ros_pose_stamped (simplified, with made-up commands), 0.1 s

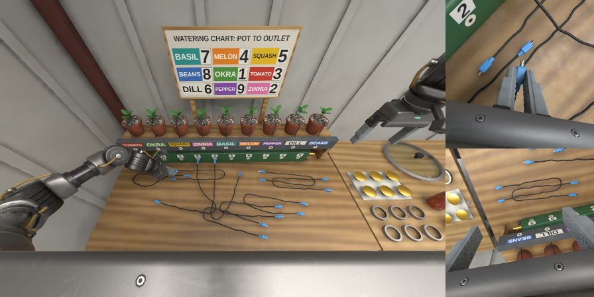R 427 -467 441, 0 0 -100, 0 100 0, 110. L 510 263 89, 25 -42 -88, -85 -52 1, 12. Base. Head 0 52. Camera 125 0 782, 62 0 -79, 0 -100 0
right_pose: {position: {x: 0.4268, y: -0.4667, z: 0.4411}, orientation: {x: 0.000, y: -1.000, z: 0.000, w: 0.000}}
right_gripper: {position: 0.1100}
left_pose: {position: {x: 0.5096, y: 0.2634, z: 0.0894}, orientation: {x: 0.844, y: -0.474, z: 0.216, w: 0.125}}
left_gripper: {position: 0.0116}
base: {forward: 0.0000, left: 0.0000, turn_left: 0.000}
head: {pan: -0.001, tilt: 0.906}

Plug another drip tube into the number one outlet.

right_pose: {position: {x: 0.4265, y: -0.4671, z: 0.4409}, orientation: {x: 0.000, y: -1.000, z: 0.000, w: 0.000}}
left_pose: {position: {x: 0.5269, y: 0.2900, z: 0.0894}, orientation: {x: 0.915, y: -0.317, z: 0.237, w: 0.083}}
left_gripper: {position: 0.0000}
base: {forward: -0.0001, left: 0.0000, turn_left: 0.000}
